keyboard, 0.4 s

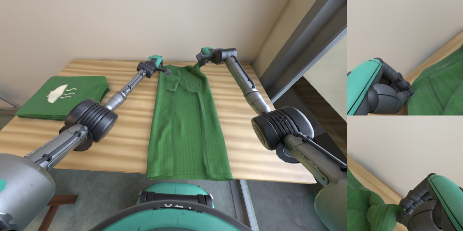R 153 383 634, -15 91 38, -12 -40 91, 0, tips 15 38 124, 21 51 126, 3 50 126, -13 47 122, -28 49 109. L -87 434 671, 7 85 52, -18 53 -83, 0, tips 15 -51 121, 22 -53 126, 4 -46 125, -12 -47 122, -28 -49 109. Base. Head 3 46. Camera 1248, -1 82 57, 100 1 0

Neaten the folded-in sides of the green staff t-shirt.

R> d10 w13 i4 j1
